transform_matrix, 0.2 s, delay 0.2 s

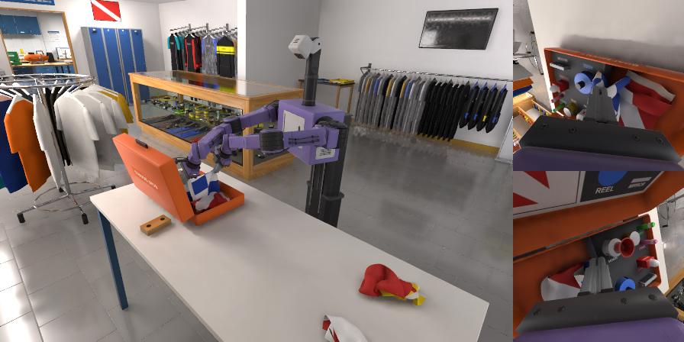R 664 -106 144, 33 -40 -85, 17 -86 48, 2. L 475 -178 145, 24 -44 -86, -23 84 -50, 2. Base. Camera 849 1185 776, -37 -83 -41, -92 40 2
right matrix: 0.927 0.173 0.333 0.664 0.306 -0.862 -0.405 -0.106 0.217 0.477 -0.852 0.144; gripper: 0.002
left matrix: -0.942 -0.233 0.240 0.475 -0.320 0.837 -0.444 -0.178 -0.097 -0.495 -0.863 0.145; gripper: 0.002
base: 0.000 0.000 0.000

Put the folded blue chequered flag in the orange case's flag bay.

right matrix: 0.922 0.171 0.348 0.650 0.303 -0.879 -0.369 -0.070 0.243 0.446 -0.862 0.123
left matrix: -0.945 -0.244 0.218 0.461 -0.317 0.849 -0.423 -0.142 -0.082 -0.468 -0.880 0.125; gripper: 0.004
